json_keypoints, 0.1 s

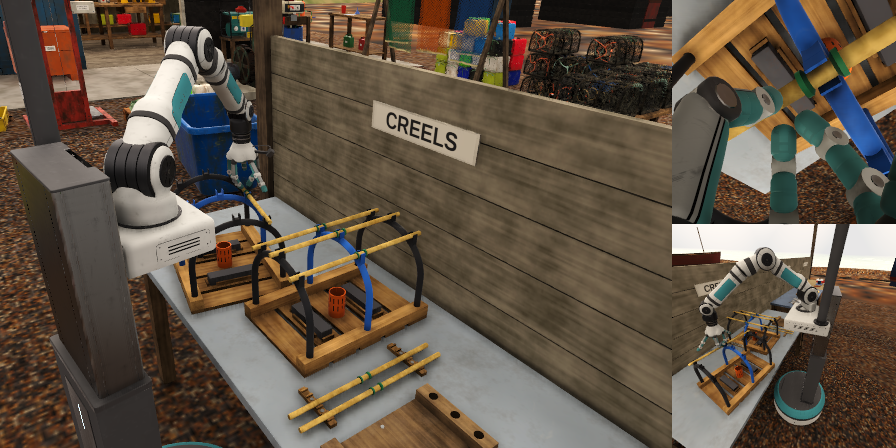R 556 384 297, 0 0 -100, -96 29 0, 15, tips 0 -15 147, 113 -36 129, 9 12 147, -9 12 147, -111 -36 131. Base. Camera -328 -1001 967, 62 64 -45, 73 -68 3
{"arm": {"points": [555.7, 384.5, 417.1, 572.1, 378.9, 297.1, 538.9, 389.0, 297.1], "thumb": [0.0, -15.3, 146.6], "index": [113.1, -36.4, 129.0], "middle": [9.3, 12.4, 147.1], "ring": [-9.1, 12.2, 146.8], "little": [-110.6, -35.8, 131.3]}, "base": [0.0, 0.0, 0.000]}

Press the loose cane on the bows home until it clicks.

{"arm": {"points": [555.9, 384.3, 417.0, 567.6, 380.2, 297.0, 543.9, 387.4, 297.0], "thumb": [0.0, -10.3, 146.6], "index": [113.2, -36.3, 129.4], "middle": [5.3, 7.4, 147.1], "ring": [-6.1, 8.2, 146.8], "little": [-112.7, -36.4, 129.3]}, "base": [-0.1, 0.0, 0.000]}
